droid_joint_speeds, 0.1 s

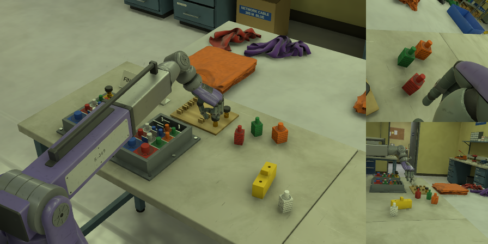R joints -31 92 190 -35 -80 72, 721 284 115, -1 0 -100, 78 -63 -1, 7, tips 15 29 122, 15 67 123, 6 36 86, -8 31 78, -18 32 70. Torso joints 652. Base. Camera -58 -935 1115, 39 72 -58, 87 -50 -3

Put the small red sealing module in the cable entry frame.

[0.30, -0.01, 0.077, 0.20, 0.39, -0.61, 0.92, 0.000, 0.000, 0.000, 0.000, 0.000, 0.000, 0.000, 0.000, 0.000, 0.000, 0.000, 0.000, 0.000, 0.000, 0.000, 0.000, 0.000, 0.000, 0.00]
